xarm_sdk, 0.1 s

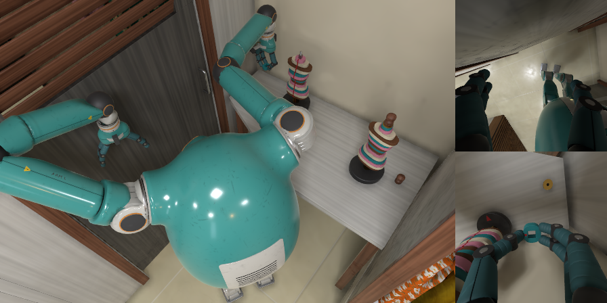R 531 -390 172, 1 0 -100, 97 25 1, 21, tips 0 -19 144, 12 20 146, -12 19 146. L 267 245 276, 6 8 -100, 6 -100 -8, 126, tips 0 75 145, 12 -74 147, -12 -74 147. Base. Camera -437 68 1113, 55 -13 -82, -37 -92 -10
right.set_servo_cartesian([531.1, -389.6, 171.7, 179.3, 0.4, 104.3])
right.set_gripper_position(140)
right.move_thumb(0.0, -18.6, 144.3)
right.move_index(11.5, 19.6, 146.0)
right.move_middle(-11.5, 18.9, 145.6)
left.set_servo_cartesian([266.6, 245.5, 276.5, -175.5, -3.5, 3.3])
left.set_gripper_position(850)
left.move_thumb(0.0, 75.1, 145.4)
left.move_index(11.5, -74.1, 146.5)
left.move_middle(-11.5, -74.1, 146.5)
base.move(0.0, 0.0, 0.0)

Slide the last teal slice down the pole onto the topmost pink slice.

right.set_servo_cartesian([510.7, -398.1, 213.2, 179.4, 0.2, 86.2])
right.set_gripper_position(39)
right.move_thumb(0.0, 3.4, 134.1)
right.move_index(11.5, 2.4, 139.2)
right.move_middle(-11.5, 2.1, 139.4)
left.set_servo_cartesian([266.5, 245.4, 276.8, -175.5, -3.6, 3.3])
base.move(-0.1, 0.1, 0.0)
